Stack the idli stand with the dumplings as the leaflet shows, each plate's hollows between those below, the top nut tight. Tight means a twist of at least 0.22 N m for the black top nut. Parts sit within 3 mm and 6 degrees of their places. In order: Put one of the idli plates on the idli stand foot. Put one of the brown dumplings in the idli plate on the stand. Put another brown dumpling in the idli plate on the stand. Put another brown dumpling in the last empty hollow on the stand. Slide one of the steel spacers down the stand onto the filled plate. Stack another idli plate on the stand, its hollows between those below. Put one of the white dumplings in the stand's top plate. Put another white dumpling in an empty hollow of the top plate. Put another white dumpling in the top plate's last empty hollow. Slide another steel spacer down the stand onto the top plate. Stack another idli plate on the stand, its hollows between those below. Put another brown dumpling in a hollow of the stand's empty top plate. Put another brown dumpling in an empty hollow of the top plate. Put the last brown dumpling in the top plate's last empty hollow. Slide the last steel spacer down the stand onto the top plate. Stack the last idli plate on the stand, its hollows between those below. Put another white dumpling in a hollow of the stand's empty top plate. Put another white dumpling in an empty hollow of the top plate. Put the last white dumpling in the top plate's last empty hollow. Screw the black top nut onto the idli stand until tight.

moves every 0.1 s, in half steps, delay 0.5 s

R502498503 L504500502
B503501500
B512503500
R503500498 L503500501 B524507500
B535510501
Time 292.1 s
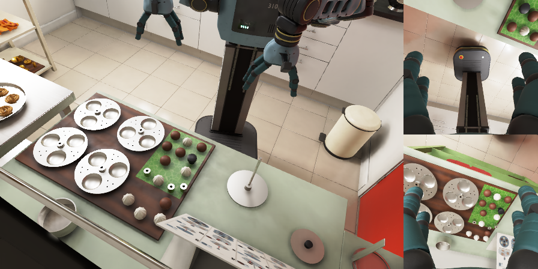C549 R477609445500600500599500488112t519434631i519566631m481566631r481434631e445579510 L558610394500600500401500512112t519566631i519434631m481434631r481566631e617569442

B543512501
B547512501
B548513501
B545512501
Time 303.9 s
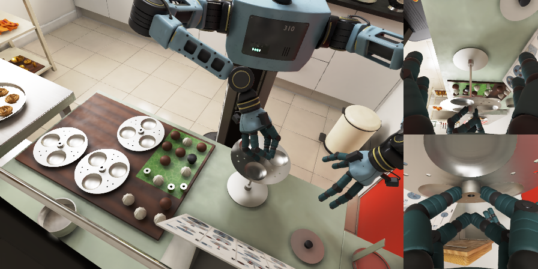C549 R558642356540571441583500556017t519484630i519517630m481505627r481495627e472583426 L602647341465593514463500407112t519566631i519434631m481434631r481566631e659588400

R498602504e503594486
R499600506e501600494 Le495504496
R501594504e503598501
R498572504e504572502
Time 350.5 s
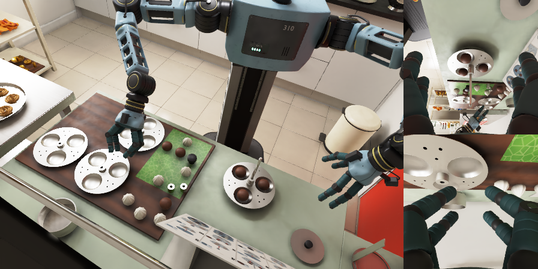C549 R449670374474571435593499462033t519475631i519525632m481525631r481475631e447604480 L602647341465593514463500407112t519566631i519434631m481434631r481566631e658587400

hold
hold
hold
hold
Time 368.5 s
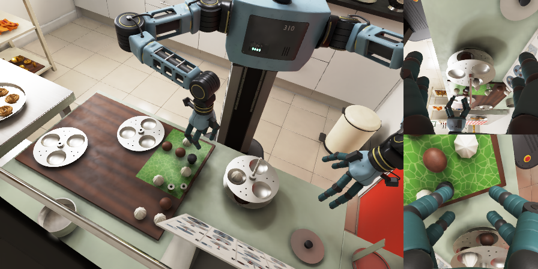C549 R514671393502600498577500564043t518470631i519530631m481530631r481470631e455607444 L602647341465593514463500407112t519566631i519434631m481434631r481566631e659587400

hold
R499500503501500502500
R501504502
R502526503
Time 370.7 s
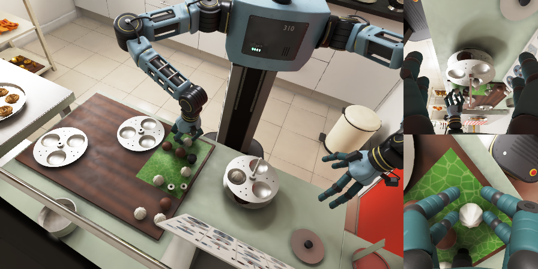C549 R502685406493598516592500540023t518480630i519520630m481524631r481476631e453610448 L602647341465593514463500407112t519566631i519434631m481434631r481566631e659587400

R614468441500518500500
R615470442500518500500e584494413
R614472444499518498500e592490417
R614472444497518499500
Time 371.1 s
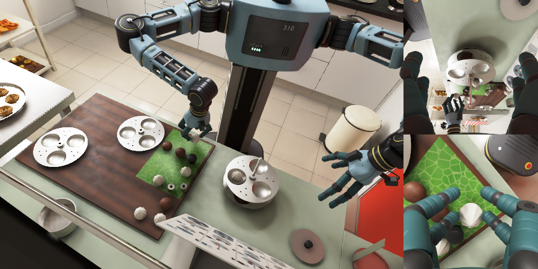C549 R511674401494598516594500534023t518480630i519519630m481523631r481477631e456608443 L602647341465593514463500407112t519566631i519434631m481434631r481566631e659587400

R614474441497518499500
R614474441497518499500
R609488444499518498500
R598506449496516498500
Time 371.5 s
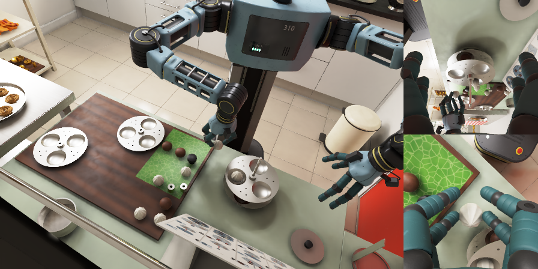C549 R532668390495598518597500524023t518480630i519519630m481523631r481477631e469608426 L602647341465593514463500407112t519566631i519434631m481434631r481566631e659587400

R569526466496512498500
R534538482
R508532494
hold
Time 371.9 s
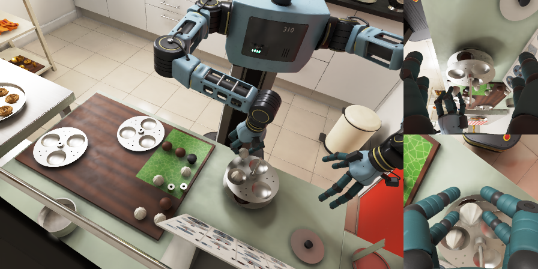C549 R552664380497598518599501513023t518480630i519519630m481523631r481477631e487606413 L602647341465593514463500407112t519566631i519434631m481434631r481566631e659588400

hold
hold
hold
hold
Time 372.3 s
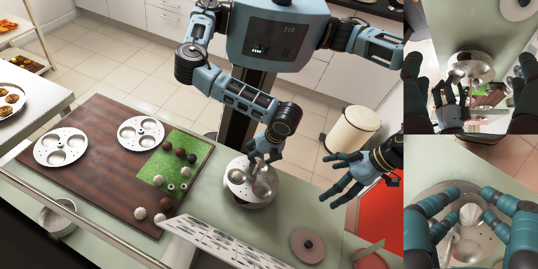C549 R564668374498598518600501506023t518480630i519519630m481523631r481477631e502608409 L602647341465593514463500407112t519566631i519434631m481434631r481566631e659588400

hold
R497500502
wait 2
R498498504
hold
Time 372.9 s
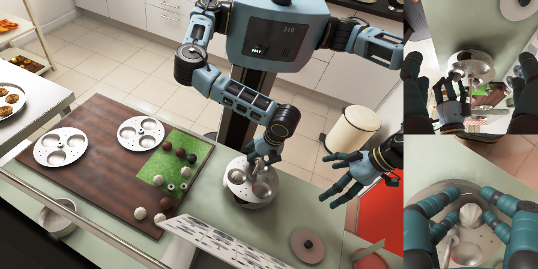C549 R564670374499599517600500506023t518480630i519519630m481523631r481477631e502609409 L602647341465593514463500407112t519566631i519434631m481434631r481566631e659588400

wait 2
R498502501
R498504501
R498506501t500498500i500502500m500499499r500501499
R498504501t500495501i500505501m500502500r500498500
Rt500493501i500508501m500504500r500496500
hold
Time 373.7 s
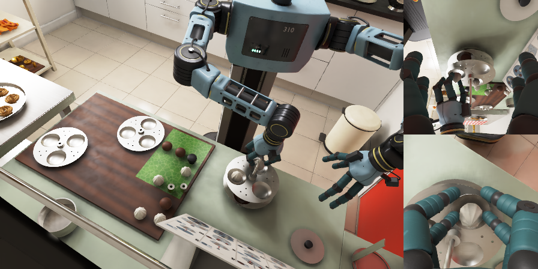C549 R563670374499599517600500506023t518480630i519519630m481523631r481477631e502609409 L602647341465593514463500407112t519566631i519434631m481434631r481566631e659588400

Rr500497500
hold
hold
R498470508t500497500i500503500m500503500r500497500
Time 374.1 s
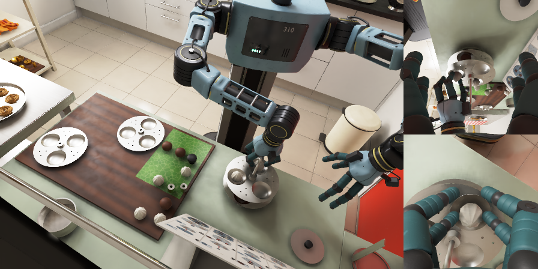C549 R563671373499599517600500506028t518477631i519522631m481524631r481476631e502609409 L602647341465593514463500407112t519566631i519434631m481434631r481566631e659588400

R493446514
R468446531493506500500
R432466543486512500500
R393492523481516501500
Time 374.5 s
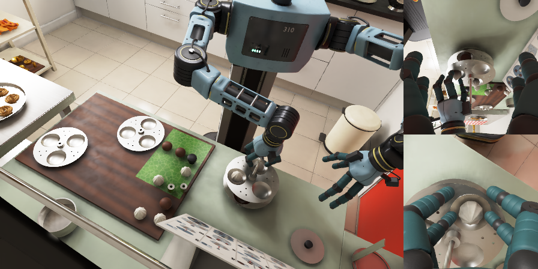C549 R563671373499599517600500506038t518473631i519527631m481527631r481473631e502609409 L602647341465593514463500407112t519566631i519434631m481434631r481566631e659588400

R364510494481518501500
R349520468481518501500
R346524460479518502500
R347524458479518504500
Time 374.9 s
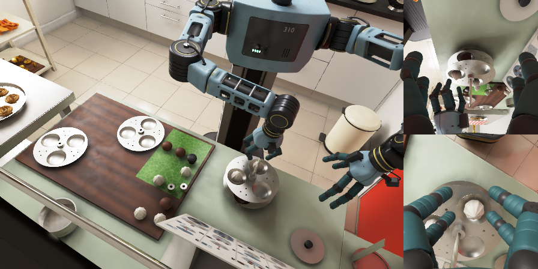C549 R560663376499599514600500504043t518470631i519529631m481529631r481471631e498606409 L602647341465592514463500407112t519566631i519434631m481434631r481566631e659588400

R347524458479518504500
R347524458479518504500
R347524458479518504500
R348524459477516506500
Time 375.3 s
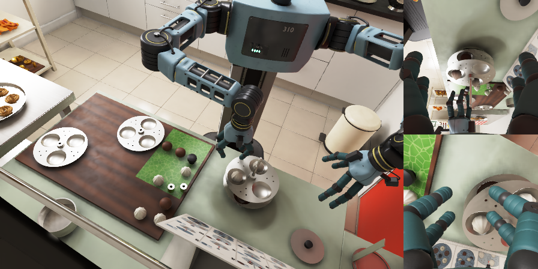C549 R537665374501600502600499493043t518470631i519530631m481529631r481470631e478605418 L602647341465593514463500407112t519566631i519434631m481434631r481566631e659588400

R354522460478516507500e468502545
R377518467481514508500
R406512474486512507500
R447508485
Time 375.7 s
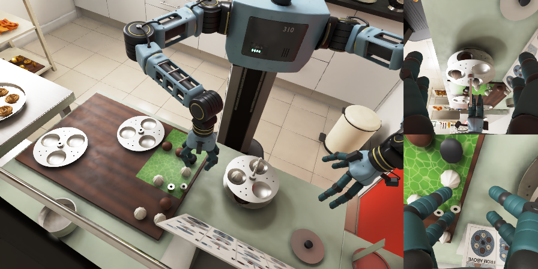C549 R510669366499599489598499483043t518470631i519530631m481529631r481470631e464606430 L602647341465593514463500407112t519566631i519434631m481434631r481566631e659588400

hold
R496500501
hold
hold
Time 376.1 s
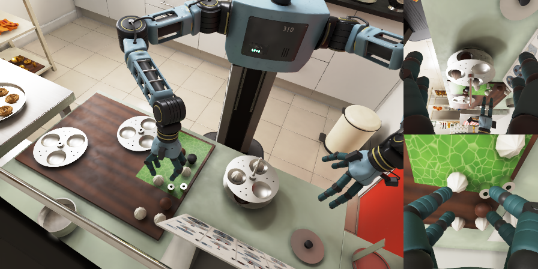C549 R485673359494597478596500474043t518470631i519530631m481529631r481470631e457607439 L602647341465593514463500407112t519566631i519434631m481434631r481566631e659588400

hold
hold
R503498501
hold
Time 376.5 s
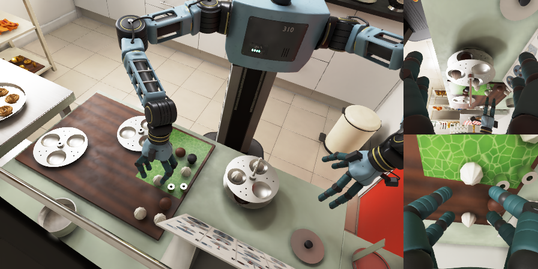C549 R481674357492597476596500472043t518470631i519530631m481529631r481470631e456608441 L602647341465593514463500407112t519566631i519434631m481434631r481566631e659588400

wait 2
R502526499499494498500
R502550496499488498500
R502560496500486500500
R502548496500488500500t500506500i500494500m500495500r500506500
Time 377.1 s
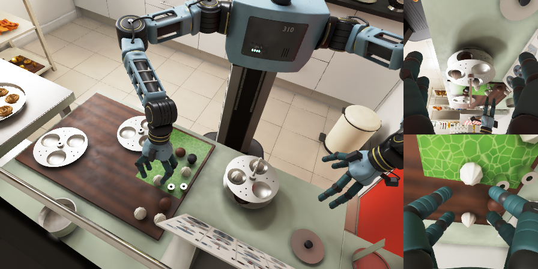C549 R481674357492597476596500471043t518470631i519530631m481529631r481470631e457608441 L602647341465593514463500407112t519566631i519434631m481434631r481566631e659588400

R502530499t500501500i500498500m500498500r500502500
R503514501t500503499i500495499m500496499r500504499
R501504502t500505500i500495500m500496500r500505500
R501500502t500505500r500504500
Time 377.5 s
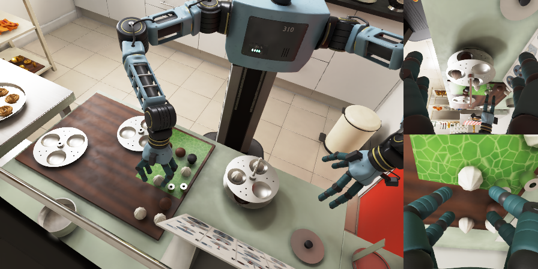C549 R481680356494597475597500476043t518470631i519530631m481529631r481470631e457609440 L602647341465593514463500407112t519566631i519434631m481434631r481566631e659588400

Rm500496501r500504501
Rt500499500i500501500m500496500r500504500
Rm500496500r500504500
R503494501t500504499i500495499m500497499r500503499
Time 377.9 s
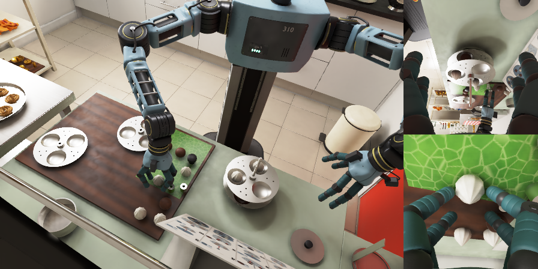C549 R481685356495597475598500480036t518473631i519526631m481526630r481474631e458612439 L602647341465593514463500407112t519566631i519434631m481434631r481566631e659588400

R504474499498498501500t500504499
R514448496498494501500
R544430483500484500500t500503500i500495499m500499500r500501500
R579428467500474500500i500495499
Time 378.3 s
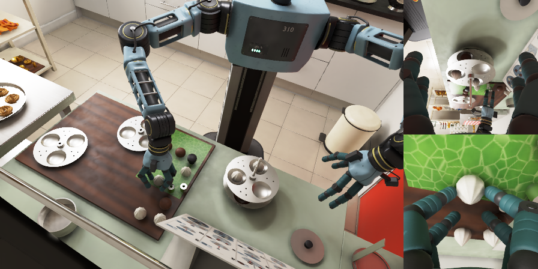C549 R481685356495597475598500480033t518476631i519524631m481522631r481478631e458612439 L602647341465593514463500407112t519566631i519434631m481434631r481566631e659588400

R610436453500468500500e546478436
R625448446500466500500
R633456447500464500500
R636460455500464500500
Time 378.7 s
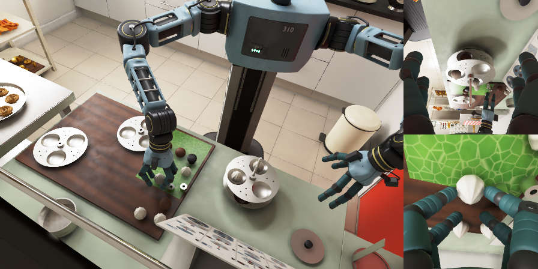C549 R483680355495597474598500482030t518477631i519523631m481519630r481481630e458610439 L602647341465593514463500407112t519566631i519434631m481434631r481566631e659588400

R641466466499462498500
R643470477499464498500
R645476490497464499500
R647482501498464501500
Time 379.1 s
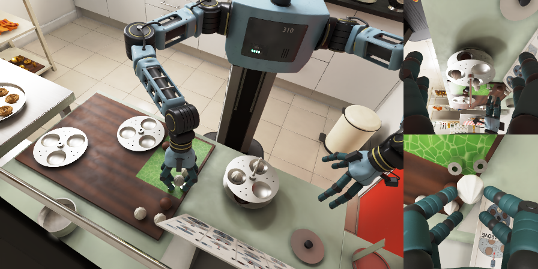C549 R502669346500597474600500501030t518477631i519523631m481519630r481481630e464607430 L602647341465593514463500407112t519566631i519434631m481434631r481566631e659588400

R648486512498464501500
R645492519499464498500
R631508521499466498500
R611526520499470498500
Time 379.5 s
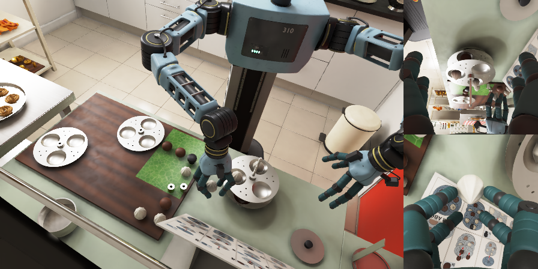C549 R527663340506597475597500524029t518477631i519523631m481519630r481481630e478606418 L602647341465593514463500407112t519566631i519434631m481434631r481566631e659588400

R572538515499480498500
R533542509
R508530504499496498500
hold
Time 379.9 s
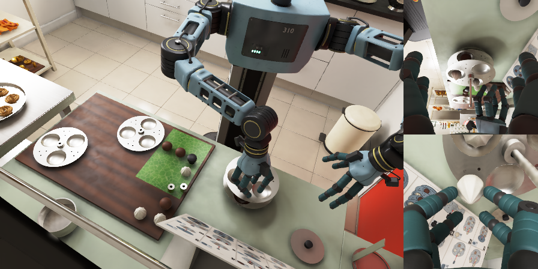C549 R553661342511597477589500545029t518477631i519523631m481519630r481481630e493605411 L602647341465593514463500407112t519566631i519434631m481434631r481566631e659588400

hold
hold
hold
hold
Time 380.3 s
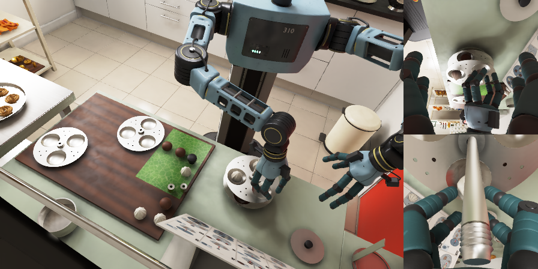C549 R566668344514597478584500555029t518477631i519523631m481519630r481481630e502608409 L602647341465593514463500407112t519566631i519434631m481434631r481566631e659588400

R497498502
R495498503
hold
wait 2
R498502501
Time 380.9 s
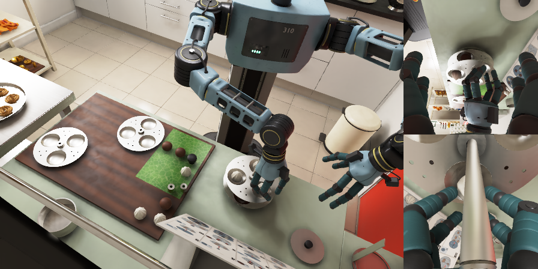C549 R566669344514597478583500555029t518477631i519523631m481519630r481481630e502609409 L602647341465593514463500407112t519566631i519434631m481434631r481566631e659588400

R498504501i500497499
R498506501t500501500i500499500
R498504501t500499500i500501500m500501500r500499500
R499502503t500496500i500503500m500504500r500496500
Rt500494500i500505500m500506500r500494500
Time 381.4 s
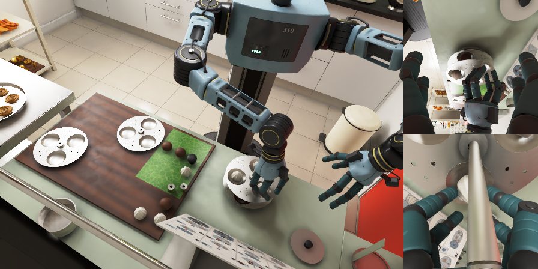C549 R565669344514597478583500555029t518477631i519523631m481519630r481481630e502609409 L602647341465593514463500407112t519566631i519434631m481434631r481566631e659588400

hold
Rt500498500i500502500m500505501r500495501
Ri500501500r500496501
R497494502t500502500i500499500m500501501r500499501
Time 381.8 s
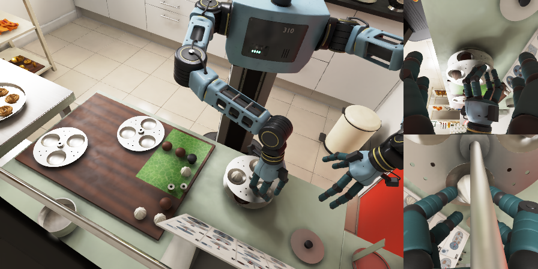C549 R565670344514597478583500555031t518477631i519524631m481519630r481481630e502610409 L602647341465593514463500407112t519566631i519434631m481434631r481566631e659588400

R489474498t500504499i500495499m500496499r500505499
R473452492t500504500i500497500m500498500r500502500
R430450474494494494500t500503499i500495499m500495499r500505499
R387466460486488490500t501500500i500500501m500500501r500499500
R356484449481484486500t500501500m500501500
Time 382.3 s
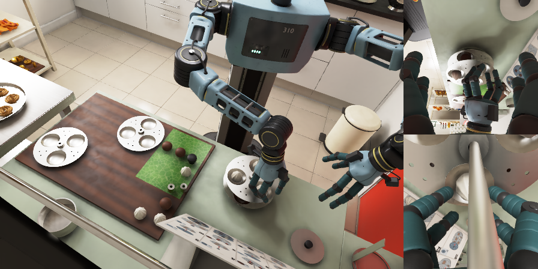C549 R565670344514597478583500555039t518472631i519527631m481526631r481475631e502610409 L602647341465593514463500407112t519566631i519434631m481434631r481566631e659588400

R344496450480484484500i500501500
R339500468479484483500m500501500e406516550
R337498490479484483500
R341496524479484483500
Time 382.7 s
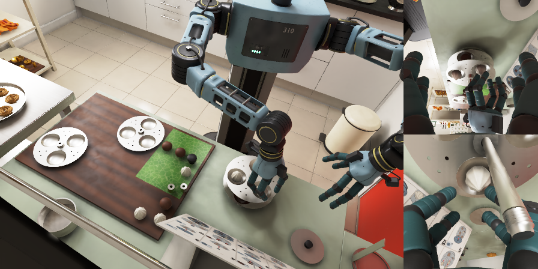C549 R561664342515596477583500556032t518476631i519524631m481523631r481477631e499607409 L602647341465592514463500407112t519566631i519434631m481434631r481566631e659588400

R346494554479484483500t500499500
R357494581481482482500
R367496596483482482500
R380514601483482482500
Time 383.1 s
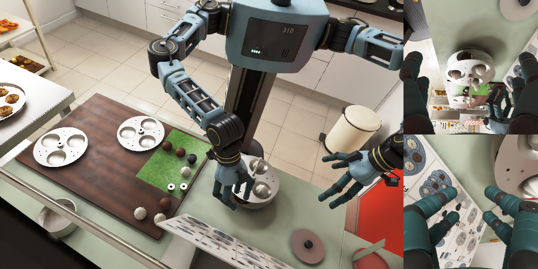C549 R535662333527591469577499564032t518476631i519524631m481524631r481476631e481610417 L602647341465593514463500407112t519566631i519434631m481434631r481566631e659588400

R394534594485482481500
R427556568488486482500
R462566537491488487500
R490550514
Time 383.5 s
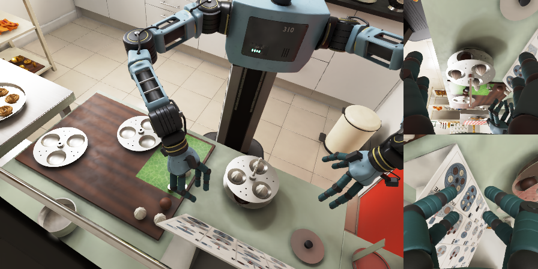C549 R507661339540583461570500572032t518476631i519524631m481524631r481476631e461613434 L602647341465593514463500407112t519566631i519434631m481434631r481566631e659588400

hold
hold
R504498502500500500500
hold
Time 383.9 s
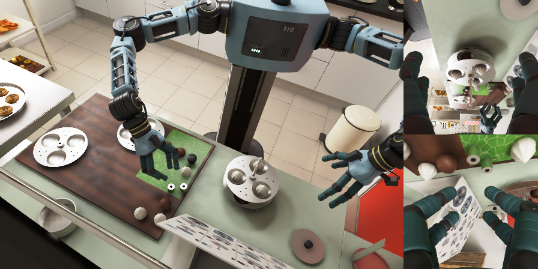C549 R488666355553573458562500578032t518476631i519524631m481524631r481476631e451615454 L602646341465593514463500407112t519566631i519434631m481434631r481566631e659588400

R503502501
R513514494
R523530487
R536542481
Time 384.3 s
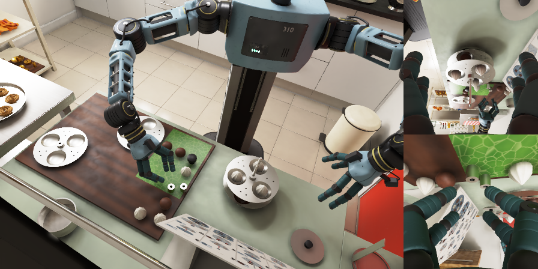C549 R486673357557571458560500580032t518476631i519524631m481524631r481476631e451617455 L602647341465593514463500407112t519566631i519434631m481434631r481566631e659588400

R539548479
R534542482
R524530489t500506500i500495500m500494500r500505500
R513516494t500502500i500498500m500497500r500502500
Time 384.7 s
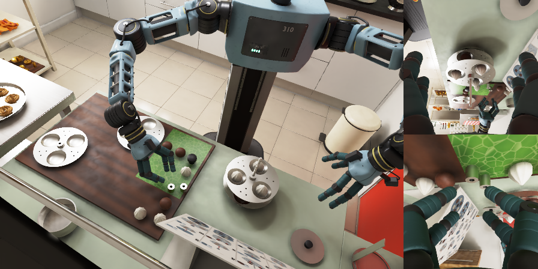C549 R487673356557571458560500580032t518476631i519524631m481524631r481476631e452617455 L602647341465593514463500407112t519566631i519434631m481434631r481566631e659588400

R508506497t500507498i500490497m500489497r500510497
Rt500505500i500496500m500495500r500504500
hold
Rt500498501i500503501m500498501r500501501
